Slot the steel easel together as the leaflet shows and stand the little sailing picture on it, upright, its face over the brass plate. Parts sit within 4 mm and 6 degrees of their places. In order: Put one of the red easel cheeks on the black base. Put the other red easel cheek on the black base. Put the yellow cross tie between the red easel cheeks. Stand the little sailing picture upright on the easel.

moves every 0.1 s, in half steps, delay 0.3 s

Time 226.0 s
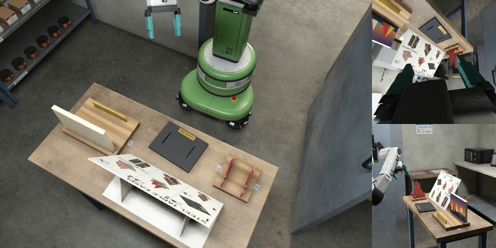C560 R478688448505578438589524538094e438690541

hold
B502495500
B509484500
B515472500
B519465500
B518466500
B514474500
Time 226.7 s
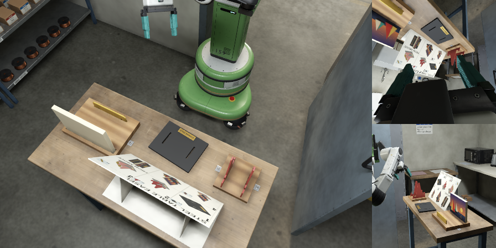C560 R470688448505578438589524538094e430690541

B507486500
hold
hold
hold
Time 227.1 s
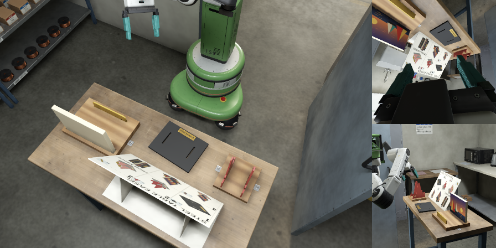C560 R457688448505578438589524538094e418690540

hold
hold
hold
R517508487506490505497
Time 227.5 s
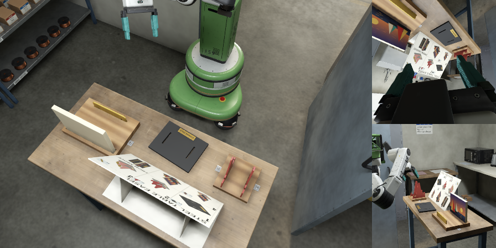C560 R457688448505578438589524538094e417690540

R538516468513476510493
R558524450517464515500
R569528442522458518488
R575532437523454523500
R575534434523452523495
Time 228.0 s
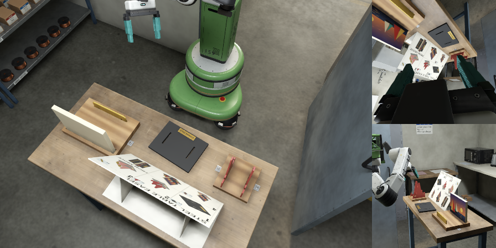C560 R462690443508582443583526549094e411683528

R575532434521450524500
R574532432520450525495
R574532432518452527500
R573530434516452528495
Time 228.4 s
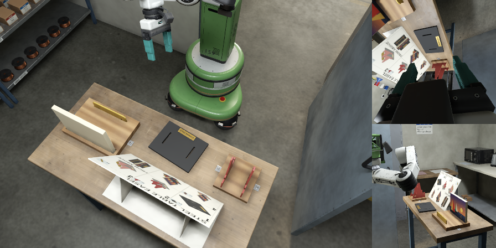C560 R478697430510592461557526578077e407668492

R571530432514452527500
R570530430512452529495
R572530429509452531500
R570528428503452533495
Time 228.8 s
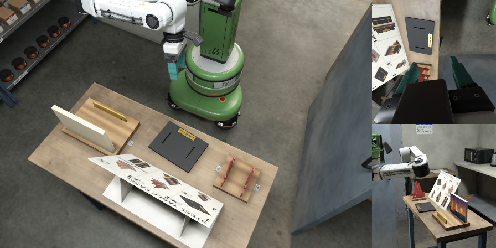C560 R493704415502597477521522595067e419659457

R569528426499452531500e601488402
R571528425496452531496e602494413
R572528424493452531500
R571526422492452532495
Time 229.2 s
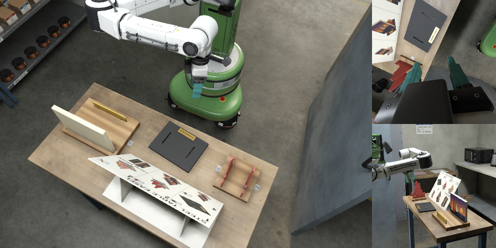C560 R508711400487597481482517597057e439654433

R571526422489452531500
R573526421485450529495
R569528419484450528500
R565534417485454527497
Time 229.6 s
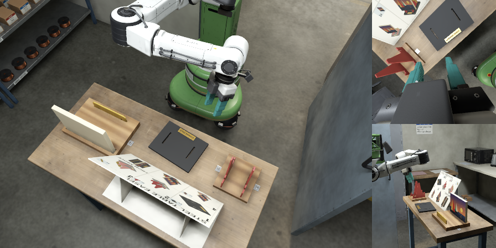C560 R523717384473592470446512584048e462652419

R553542418488460524500
R537548423490466520500
R513546442494478512500
R499538463
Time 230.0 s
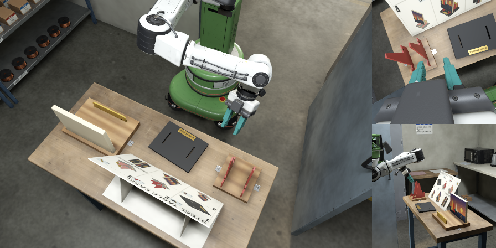C560 R537724366469582452420505559040e480654412

R494522482
hold
hold
hold
